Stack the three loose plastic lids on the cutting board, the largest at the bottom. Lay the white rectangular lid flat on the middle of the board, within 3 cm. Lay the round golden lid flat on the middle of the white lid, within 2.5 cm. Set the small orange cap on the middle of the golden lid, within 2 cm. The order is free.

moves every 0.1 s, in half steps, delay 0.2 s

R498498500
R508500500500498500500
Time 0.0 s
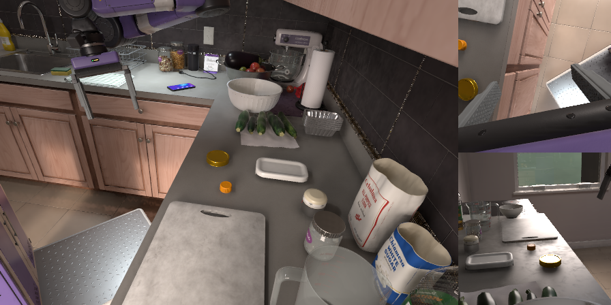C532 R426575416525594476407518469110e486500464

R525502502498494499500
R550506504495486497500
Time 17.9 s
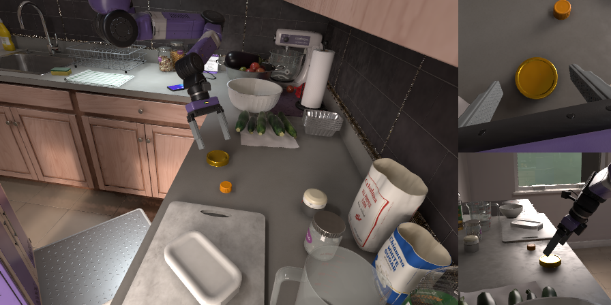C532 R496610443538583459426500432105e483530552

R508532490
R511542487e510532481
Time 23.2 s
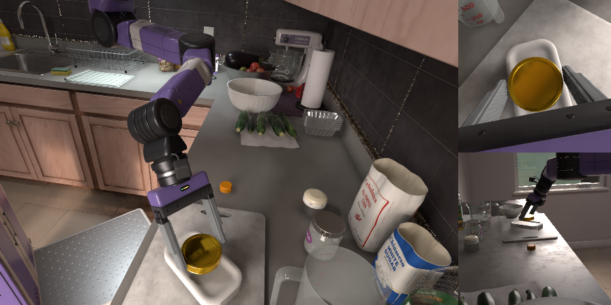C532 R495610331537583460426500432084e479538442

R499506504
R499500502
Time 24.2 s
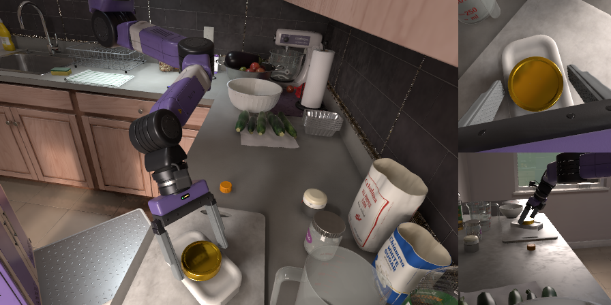C532 R495613331538583459426500433099e479540442

R492470508
R487454514
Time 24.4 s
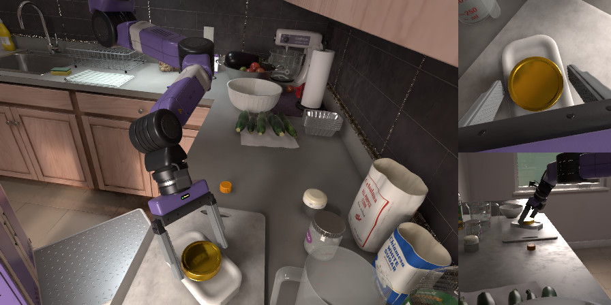C532 R495612331538583459426500433099e479539443

R485450514
R486460512
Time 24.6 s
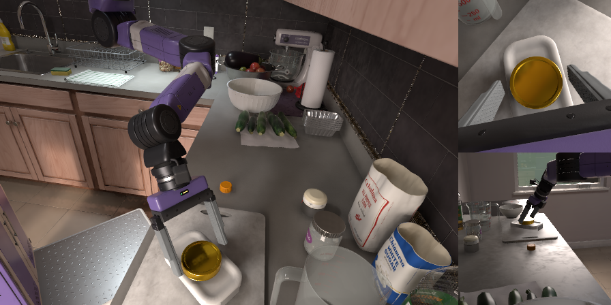C532 R494609332538583459426500432099e481537444

R492474508
hold
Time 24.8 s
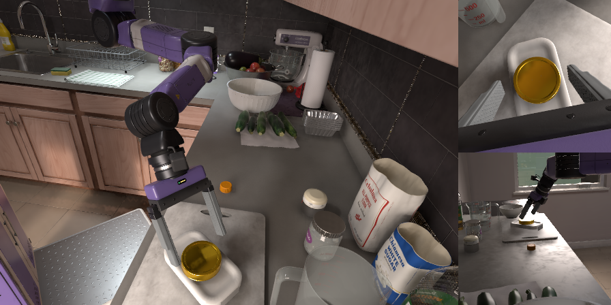C532 R492604334538583459426500433099e481534445

hold
hold
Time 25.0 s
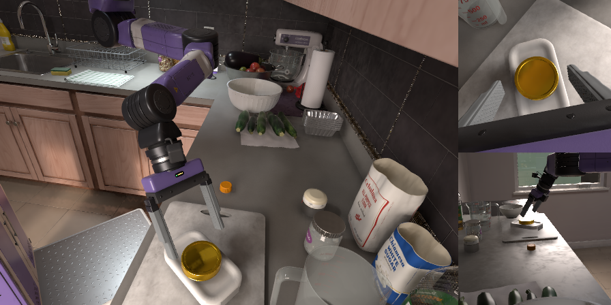C532 R492601334538583459426500433099e482533445

R500498515500500500462
R504498532
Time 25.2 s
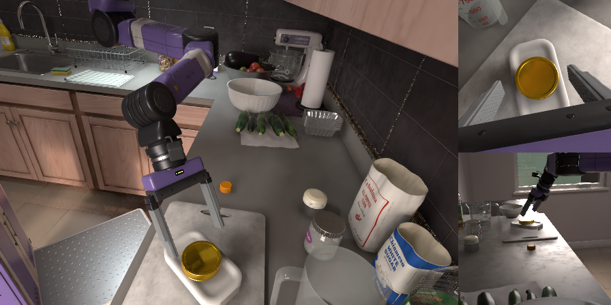C532 R492602334538583459426500433099e482533445

R509500560
R511502584498502499500
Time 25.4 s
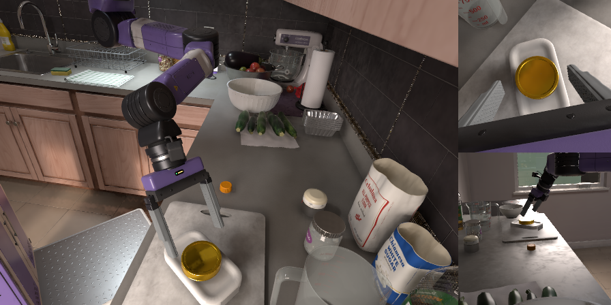C532 R492602336538583459426500432098e484533448

R512504598
R514504604
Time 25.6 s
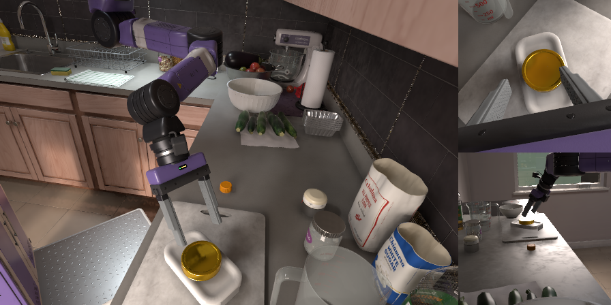C532 R493602344538583459426500433061e488533457

R514504606500502500500e533490597
R516504605
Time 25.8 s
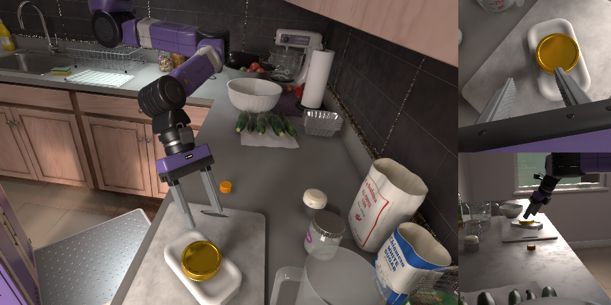C532 R495603355538582458426500433061e493533467

R516506605
R514508604500502500500
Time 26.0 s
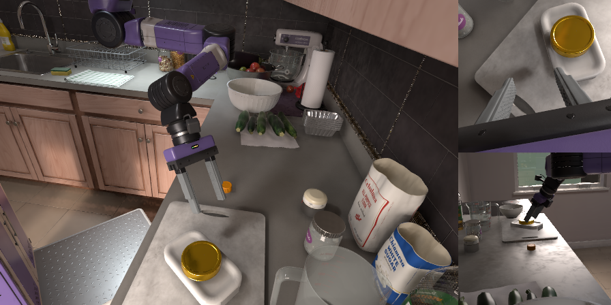C532 R497603366538582457425500434061e496532478

R514512604
R515514601e503496600
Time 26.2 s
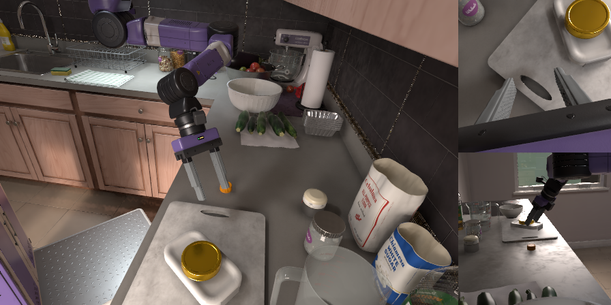C532 R499604377538582457425500434061e498532490

R512514590500500500500
R510514574
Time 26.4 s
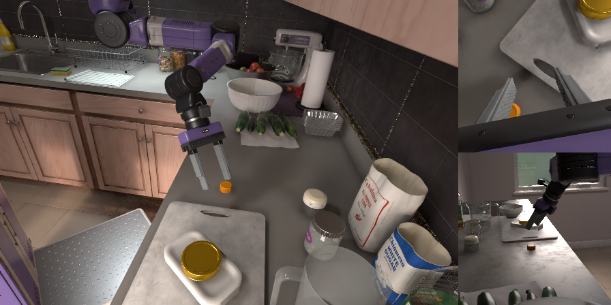C532 R501606389537582456424500435061e498532501

R507512552
R503506530500502500500
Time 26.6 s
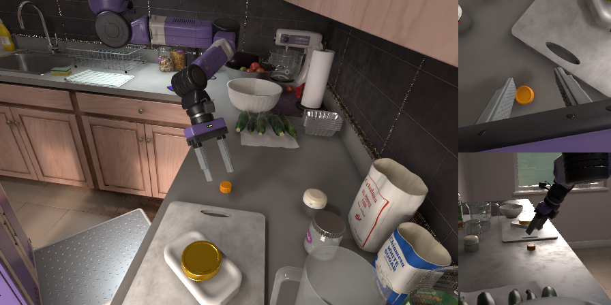C532 R502608398538582456424500435061e498533510

R500502515
hold
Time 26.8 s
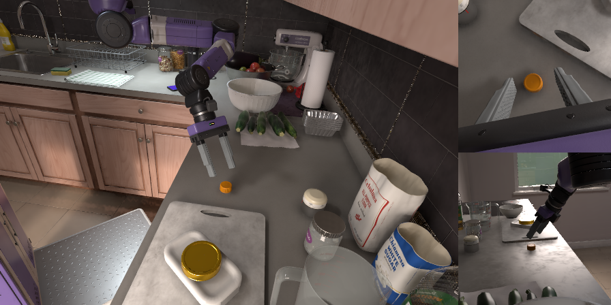C532 R503609403537582456424500435061e497533514

hold
hold
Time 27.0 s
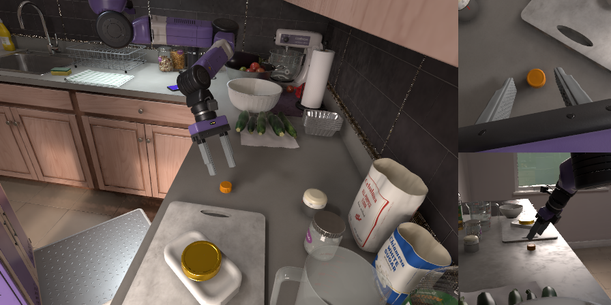C532 R503609404537582456424499435061e497533515

hold
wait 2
R500496498
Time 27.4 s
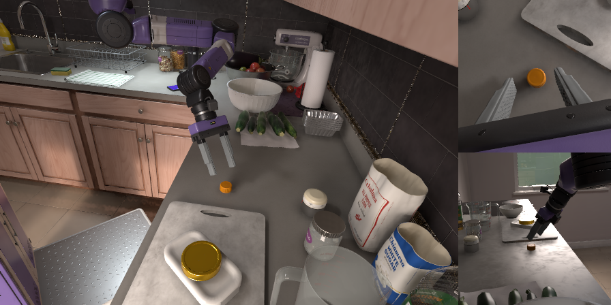C532 R503609404537582456424500435061e497533515

hold
hold
hold
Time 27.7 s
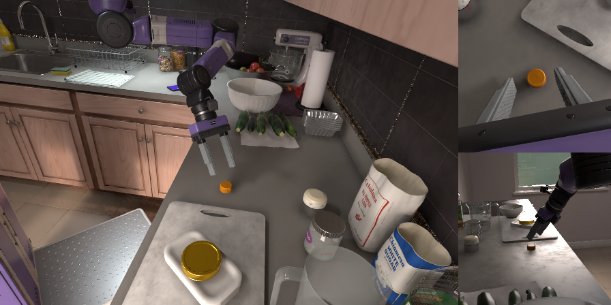C532 R504609404537582456424500435061e497533514

R500508498
R503518495
R508532490
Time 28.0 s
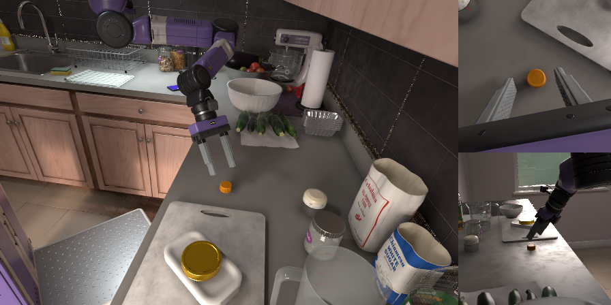C532 R504609404537582456424500435061e497534514

R509540487e500526485
R509538487e500524485
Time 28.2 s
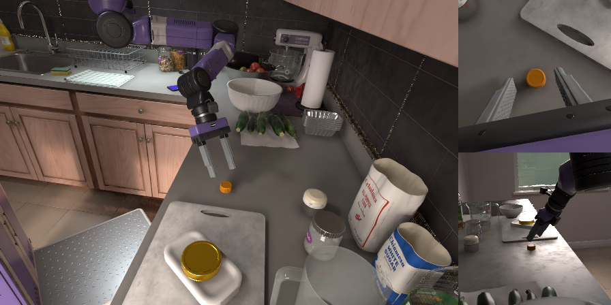C532 R504612403537582456424500435061e497536513

R506530490e500520484
R503522495e500514492
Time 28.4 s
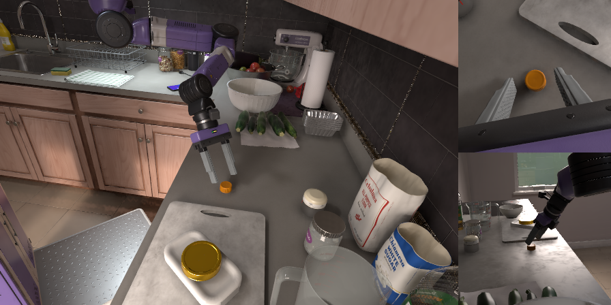C532 R506617401537582456424500435061e497539511

R503510497e499512496
hold
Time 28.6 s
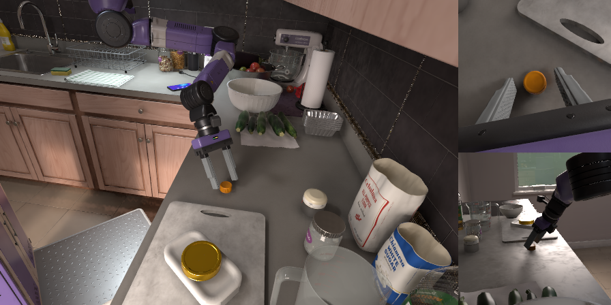C532 R506621400537582456424500435061e497541510

hold
R498498500500500500465
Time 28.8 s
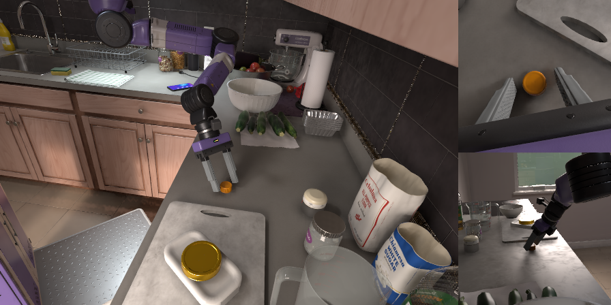C532 R507622400537582456424500435061e497542510

R498498500
hold
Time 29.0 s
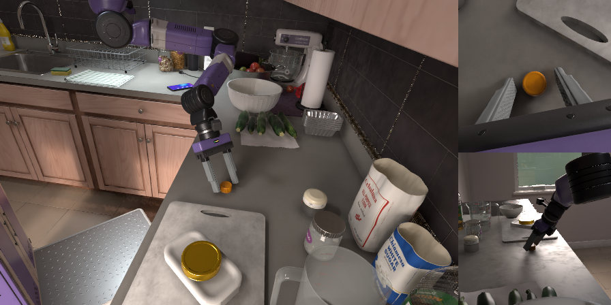C532 R507622400537582456424500435061e497542510

hold
hold
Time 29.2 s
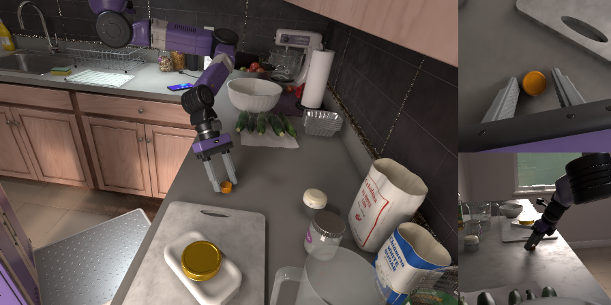C532 R507622400537582456424500435036e497542510

hold
R498496500
R498488500
R498476499
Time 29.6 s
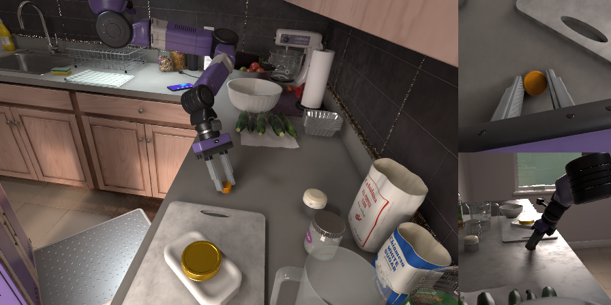C532 R507622400537582456424500435036e497542510

R499458494
R498444492
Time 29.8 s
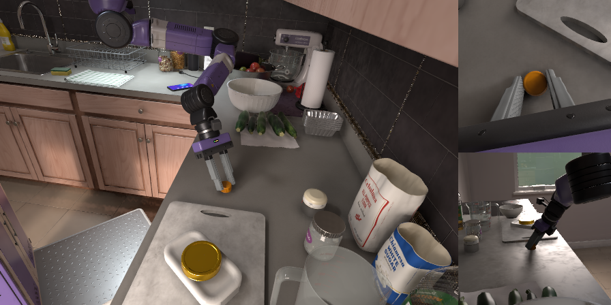C532 R506620400537582456424500435036e497540510

R498450490e503460487
R498466490e505472486
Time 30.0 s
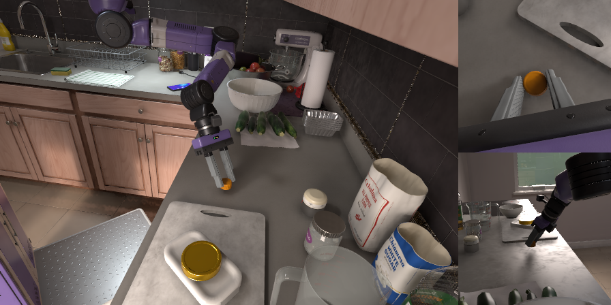C532 R506615399537582456424500435036e498537510

R496480493
hold
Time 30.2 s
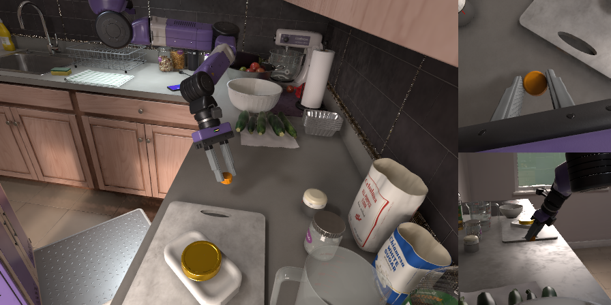C532 R506611398537582456424500435036e498533509

hold
hold
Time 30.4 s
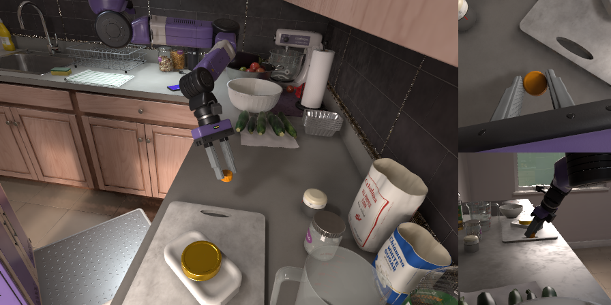C532 R506609398537582456424500435036e498533508

hold
hold
hold
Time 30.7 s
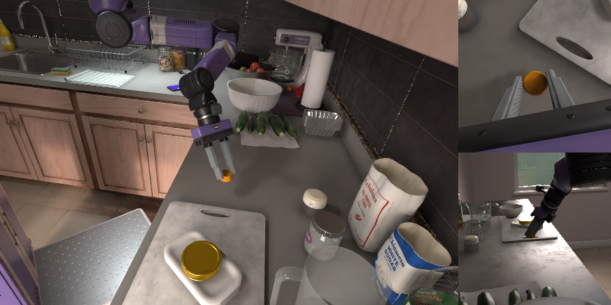C532 R506609398537582456424500435036e498533509

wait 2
R498486490
R494474475
R490458451
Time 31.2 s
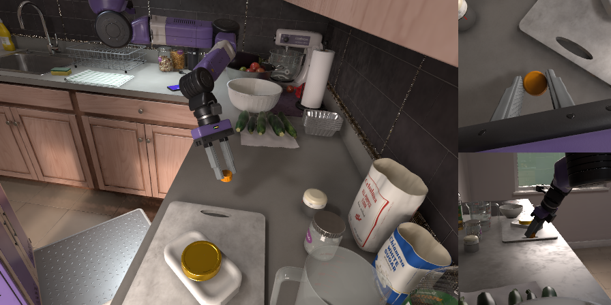C532 R506608397537582456424499435036e498532508

R488444429
R486446411
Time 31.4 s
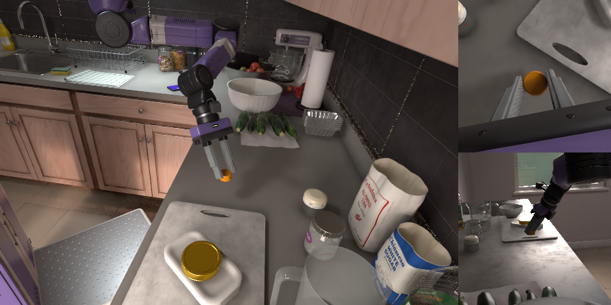C532 R505604392537582456424499435036e498530503

R483456401500500498500
R482470395e488488394
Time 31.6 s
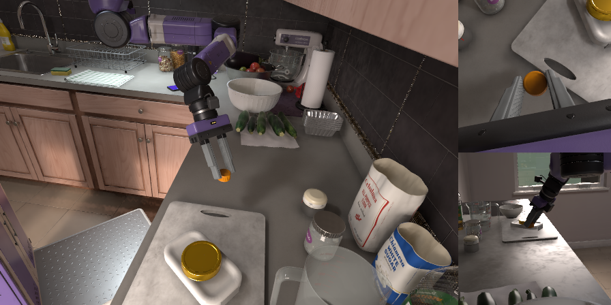C532 R503599382537582456424499435036e498527494

R481482391e479492394
R481492391
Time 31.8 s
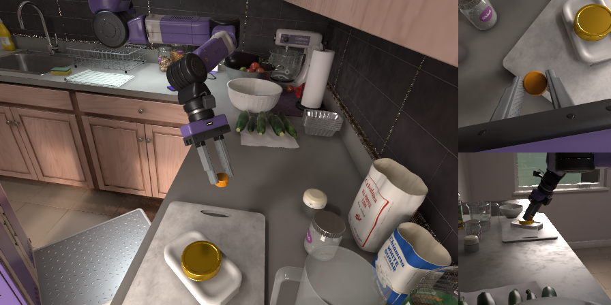C532 R502595371537582456424500435036e497526482

R479500394
R481504393
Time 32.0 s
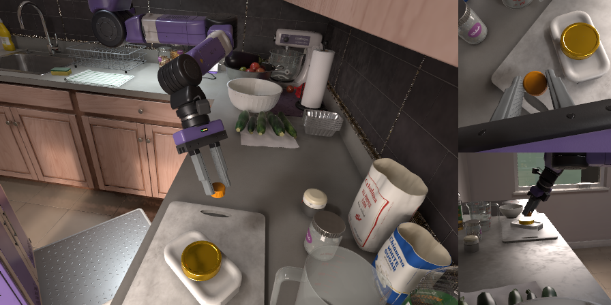C532 R499595359537582456424500435036e494526470

R482516397
R484528413
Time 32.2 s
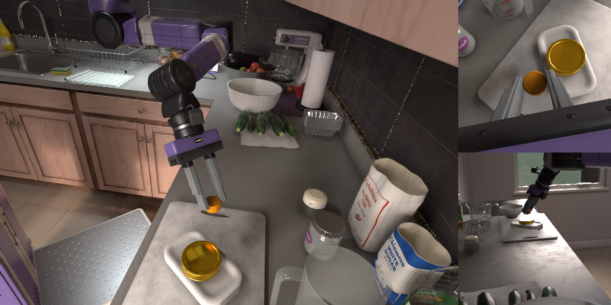C532 R497596347537582456424500435036e489528459

R488536435
R493540463
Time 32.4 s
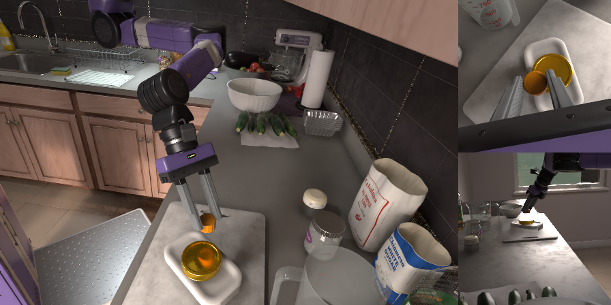C532 R495599336537582456424500435036e484531450

R498538484
R499530496
